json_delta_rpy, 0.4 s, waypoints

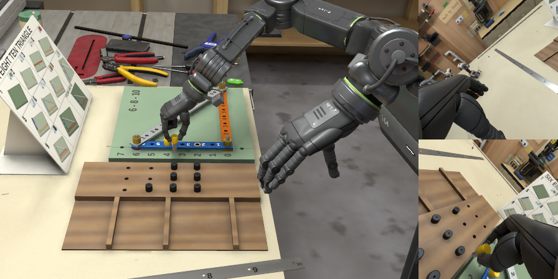R 573 -252 99, 0 0 -100, 100 8 0, 5, tips 13 26 104, 13 52 105, 6 37 54, -8 34 49, -18 33 44. L 471 319 393, 0 0 -100, -100 0 0, 81, tips 13 10 103, 18 -89 104, 3 -90 105, -11 -90 102, -24 -88 86. Base. Camera 710 879 829, -16 -82 -54, -98 17 3

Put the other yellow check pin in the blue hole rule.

{"right": {"position": {"x": -65.1, "y": -52.4, "z": -10.5}, "rotation": {"roll": 0.2, "pitch": 0.4, "yaw": 1.9}, "grip": 0.00, "thumb": {"thumb_x": 1.1, "thumb_y": 11.6, "thumb_z": -3.8}, "index": {"index_x": 1.7, "index_y": -11.8, "index_z": -3.9}, "middle": {"middle_x": 0.0, "middle_y": 0.5, "middle_z": -1.1}, "ring": {"ring_x": 0.0, "ring_y": 0.6, "ring_z": -1.1}, "little": {"little_x": 0.0, "little_y": 1.0, "little_z": -0.9}}, "left": {"position": {"x": -0.1, "y": -0.4, "z": 0.1}, "rotation": {"roll": 0.1, "pitch": -0.1, "yaw": 0.0}}, "base": {"forward": 0.2, "left": -0.1, "turn_left": 0.0}}
